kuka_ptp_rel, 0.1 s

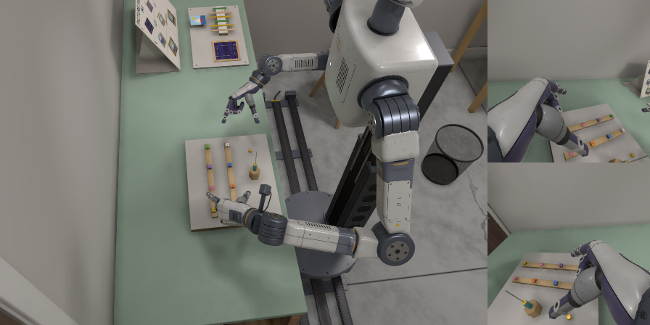R joints -27 14 2 124 49 -50 18, 378 -134 192, 8 74 -67, 99 -11 0, 72, tips 15 -12 123, 15 105 124, 6 43 74, -10 40 66, -21 39 60. L joints -8 36 -2 111 80 -50 14, 459 190 248, -4 -80 -60, -100 7 -3, 72, tips 15 12 123, 15 -105 124, 6 -44 75, -10 -40 66, -21 -39 60. Torso joints 895. Base. Camera 541 828 1388, -10 -55 -83, -99 14 3

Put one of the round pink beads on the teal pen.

R: GRIP(71.9)
L: PTP_REL {A1 -1.95, A2 -1.76, A3 1.10, A4 -0.02, A5 -0.74, A6 -0.03, A7 -0.95}
L: GRIP(72.1)
